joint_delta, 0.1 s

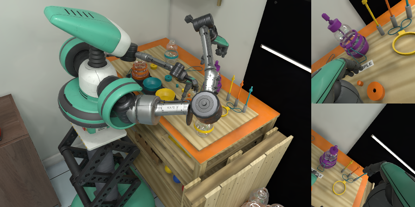R joints 115 55 -72 106 81 -96 49, 486 -198 1244, 1 0 -100, 100 1 1, 96, tips 15 -12 123, 23 106 124, 6 106 125, -10 40 67, -22 39 60. L joints 77 11 -81 93 36 -93 86, 505 -71 942, 0 -1 -100, -99 -15 1, 96, tips 15 10 124, 21 -104 124, 4 -104 125, -13 -104 122, -28 -102 104. Torso joints 278. Base. Camera -295 -858 1848, 44 61 -66, 82 -57 2

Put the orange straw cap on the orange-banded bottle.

Rt500500500i500500500m500500500r500500501l500500500 L486489488482480505518500t500500500i500500500m500500501r500500500l500500500 B500500500
